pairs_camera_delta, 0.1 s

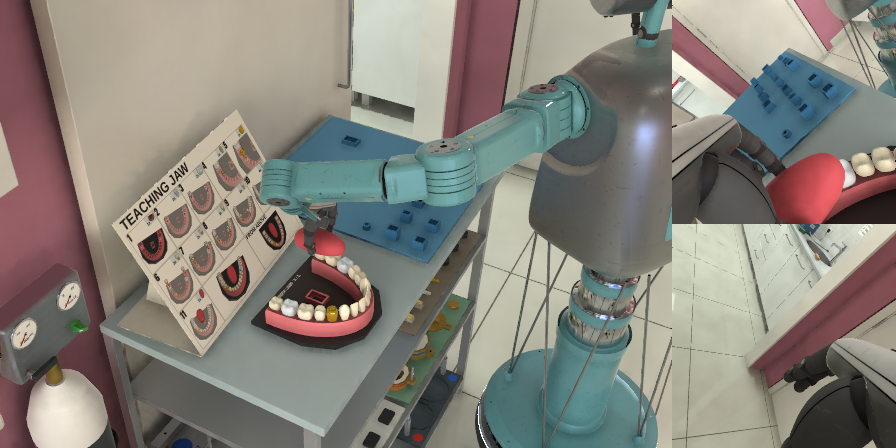R 707 -499 2005, -1 78 63, -33 -59 74, 96, tips 15 -12 123, 21 106 124, 4 106 125. L -31 29 1564, 0 77 63, -49 55 -67, 31, tips 15 -16 124, 15 -79 125, 6 -44 63. Base. Camera 1133, 1 -78 -63

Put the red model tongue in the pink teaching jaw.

R: position x=+0 y=+0 z=+0 | L: position x=-4 y=+22 z=-26 rotation rx=-0.4 ry=+0.0 rz=+0.0 grip=-15 thumb thumb_x=+1 thumb_y=-14 thumb_z=-2 index index_x=+1 index_y=+13 index_z=-1 middle middle_x=+0 middle_y=+0 middle_z=+0 | base forward=+0 left=+0 turn_left=+0.0
